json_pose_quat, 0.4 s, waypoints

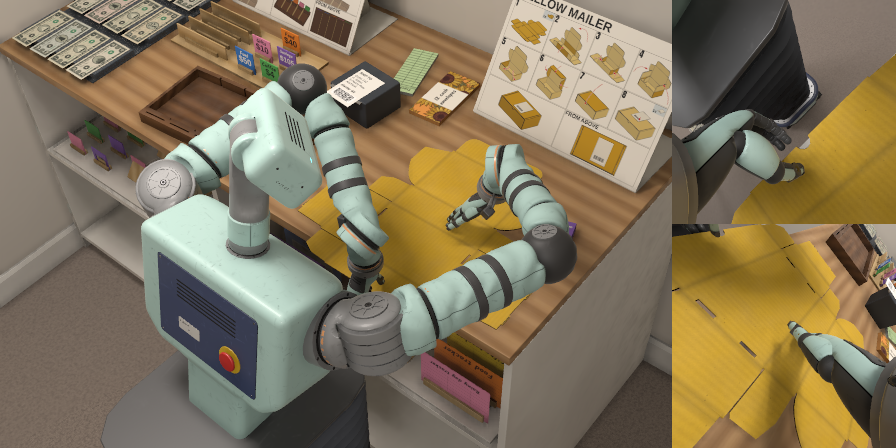R 560 -110 828, 0 -34 -94, -1 94 -34, 24, tips 47 87 63, 22 118 85, 3 129 85. L 329 -22 811, 62 1 -78, 78 0 62, 30, tips 13 -18 105, 17 -60 105, 4 -61 105. Base. Camera -508 -832 2230, 47 50 -72, 67 -74 -8
{"right": {"position": [0.560, -0.110, 0.828], "rotation": [0.000, 0.003, -0.985, 0.174], "gripper": 0.024, "thumb": [0.047, 0.087, 0.063], "index": [0.022, 0.118, 0.085], "middle": [0.003, 0.129, 0.085]}, "left": {"position": [0.329, -0.022, 0.811], "rotation": [0.230, 0.666, 0.669, 0.236], "gripper": 0.030, "thumb": [0.013, -0.018, 0.105], "index": [0.017, -0.060, 0.105], "middle": [0.004, -0.061, 0.105]}, "base": [0.000, 0.000, 0.000]}

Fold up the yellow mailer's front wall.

{"right": {"position": [0.559, -0.109, 0.815], "rotation": [0.000, 0.004, -0.985, 0.174], "index": [0.022, 0.120, 0.082]}, "left": {"position": [0.355, -0.023, 0.817], "rotation": [0.223, 0.669, 0.670, 0.231], "thumb": [0.013, -0.017, 0.104], "index": [0.018, -0.060, 0.105], "middle": [0.004, -0.061, 0.106]}}
